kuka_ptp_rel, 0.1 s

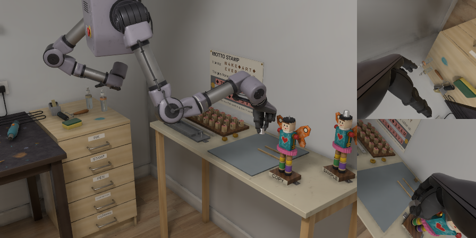R joints 10 17 99 36 -77 -30, 518 -310 992, 0 -1 -100, 83 56 0, 15, tips 15 31 124, 22 60 126, 5 62 125, -12 41 57, -28 39 52. L joints -55 15 122 -48 -92 33, 22 484 1012, -69 59 -42, -71 -66 24, 96, tips 15 12 123, 26 -105 124, 5 -106 125, -16 -106 122, -40 -102 103. Torso joints 788. Base. Camera -281 -1641 1643, 30 88 -37, 94 -33 -3

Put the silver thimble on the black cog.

R: PTP_REL {A1 1.18, A2 2.68, A3 0.71, A4 4.56, A5 -2.43, A6 -2.13}
R: GRIP(0.3)
